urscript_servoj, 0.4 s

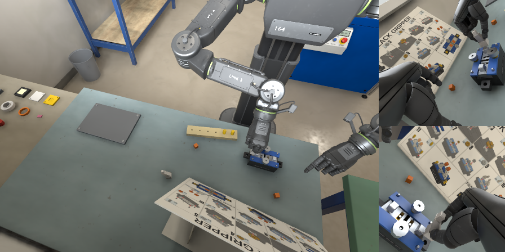R joints 66 30 -87 110 29 -81 82, 512 -44 85, 4 0 -100, 100 2 4, 2, tips 13 28 104, 13 48 106, 6 38 52, -9 35 47, -18 34 43. L joints 110 42 -145 108 -16 -8 118, 526 134 102, 13 -18 -97, -68 69 -22, 46, tips 12 1 104, 13 -79 106, 5 -37 62, -8 -34 55, -18 -33 50. Torso joints 781. Base. Camera 855 -162 677, -52 -17 -84, -30 95 -1
servoj([1.1574, 0.5300, -1.5263, 1.9199, 0.5002, -1.4180, 1.4331]) # right
rq_move(248) # right
set_thumb([0.013, 0.028, 0.104]) # right
set_index([0.013, 0.048, 0.106]) # right
set_middle([0.006, 0.038, 0.052]) # right
set_ring([-0.009, 0.035, 0.047]) # right
set_little([-0.018, 0.034, 0.043]) # right
servoj([1.9267, 0.7405, -2.5319, 1.8882, -0.2771, -0.1347, 2.0622]) # left
rq_move(109) # left
set_thumb([0.012, 0.001, 0.104]) # left
set_index([0.013, -0.079, 0.106]) # left
set_middle([0.005, -0.037, 0.062]) # left
set_ring([-0.008, -0.034, 0.055]) # left
set_little([-0.018, -0.033, 0.050]) # left
set_torso([0.781])
set_base([0.000, 0.000, 0.0000])

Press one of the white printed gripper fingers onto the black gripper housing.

servoj([1.2697, 0.4693, -1.6534, 1.8942, 0.5564, -1.4180, 1.5661]) # right
rq_move(254) # right
set_thumb([0.014, 0.040, 0.100]) # right
set_index([0.015, 0.035, 0.101]) # right
set_ring([-0.009, 0.036, 0.047]) # right
servoj([1.9276, 0.7412, -2.5319, 1.8891, -0.2771, -0.1344, 2.0622]) # left
set_middle([0.005, -0.036, 0.062]) # left
set_base([0.000, 0.000, -0.0001])
